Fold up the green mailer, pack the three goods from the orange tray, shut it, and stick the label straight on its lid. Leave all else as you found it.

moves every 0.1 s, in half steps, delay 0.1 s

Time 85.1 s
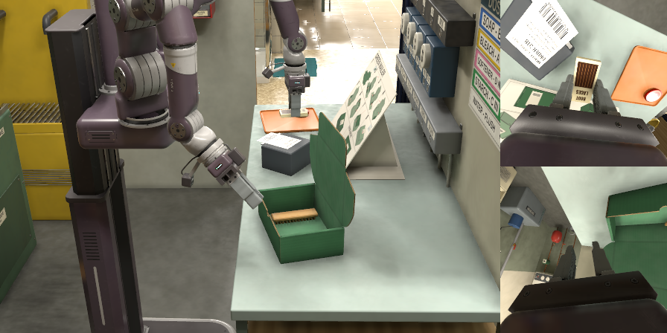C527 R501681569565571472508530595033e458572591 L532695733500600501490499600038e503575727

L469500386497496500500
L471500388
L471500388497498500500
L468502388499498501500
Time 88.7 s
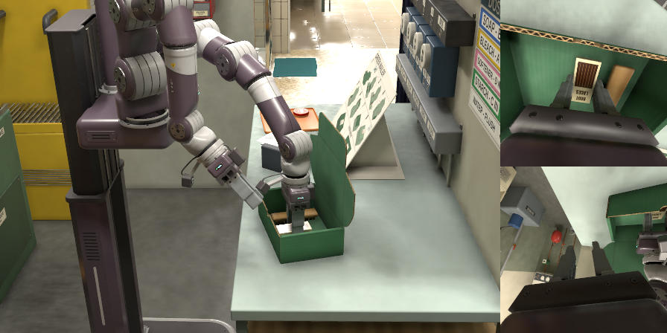C527 R501681568565571472508530595033e458572591 L524724610500600500481500598038e490626654

hold
hold
hold
hold
L500454500
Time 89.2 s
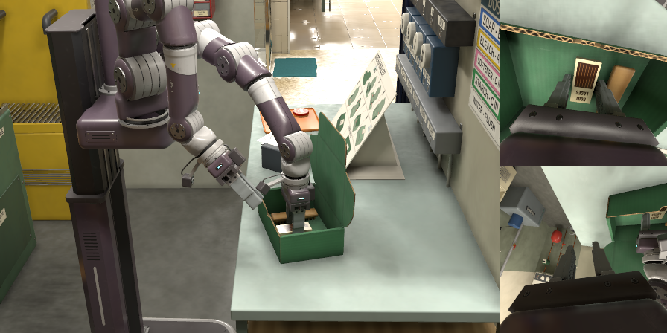C527 R501681568565571472508530595033e458572591 L524724610500600500481499598048e490627654

L500408503
L497386509
L495394523
L492416553
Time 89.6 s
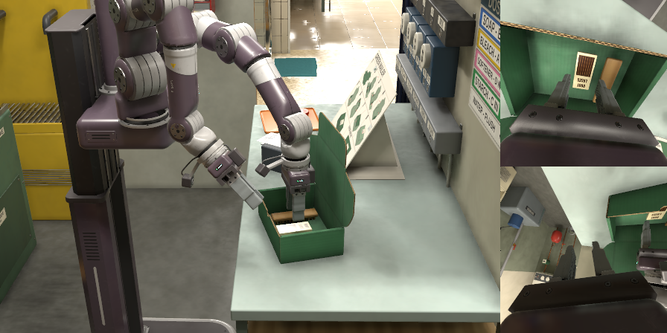C527 R501682568565571473508530595033e458572591 L524712610500600500481500598048e490612655

L487446587
L482472610501498501500
L480486615501498501533
L478494617501494501500
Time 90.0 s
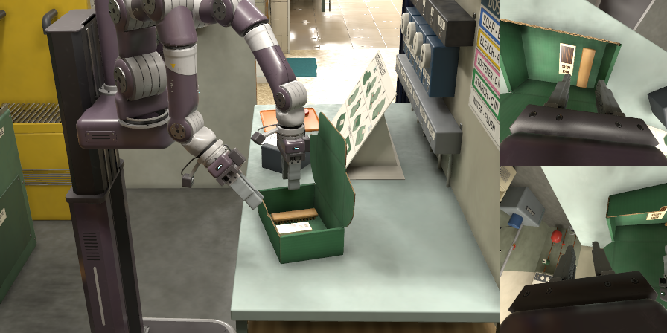C527 R501682568565571473508530595033e458572591 L522697625501600499480501598048e489591663

L481496617501490501500
L488498618501488501500
L494498618501488501500
L502500617501488501500
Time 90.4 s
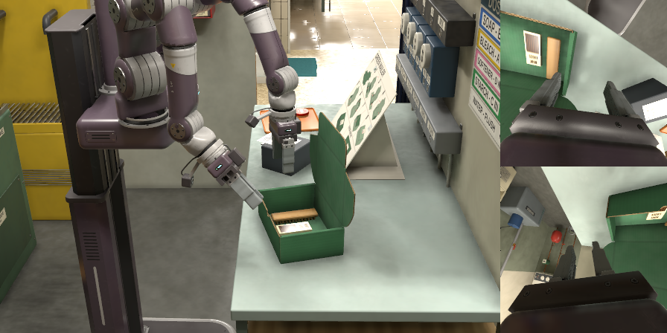C527 R501681568565570473508530595033e458572591 L519695648500600499475501597081e490580674

L511502617503488500500
L517504617503488500500
L518504615503488503500
L518504615501488501500
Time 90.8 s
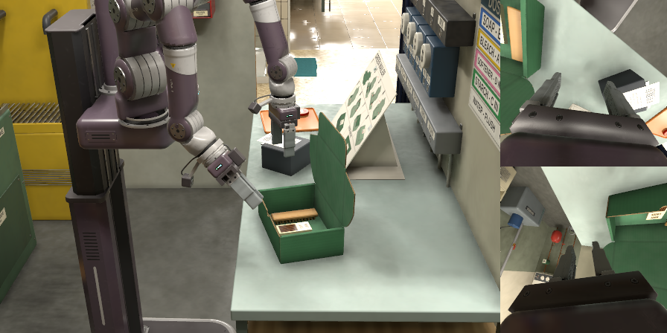C527 R501681569565570473508530595033e458572591 L521695672501600499467501594081e495576687

L521504615503488500500
L521504615503488500500
L519504614503488500500
L519504614503488500500
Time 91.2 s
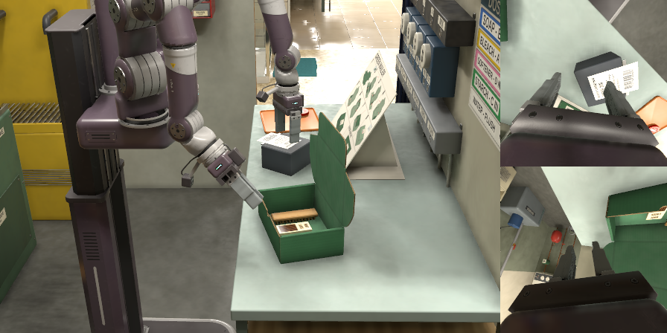C527 R501681569565570473508530595033e458572591 L525696695500600499459501591081e499575702

L519502614503488500500
L521502615501488499500
L521504615501488499500
L521504615501488501500
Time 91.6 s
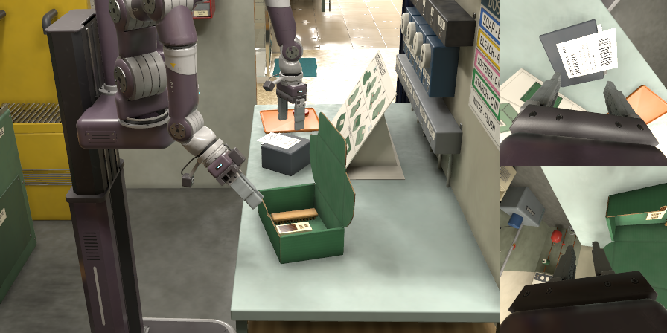C527 R501681569565570473508530595033e458572591 L529696719500600499452501588081e502575719

L521504615501488501500
L519504614503488500500
L519504614503488500500
L519504614503488500500
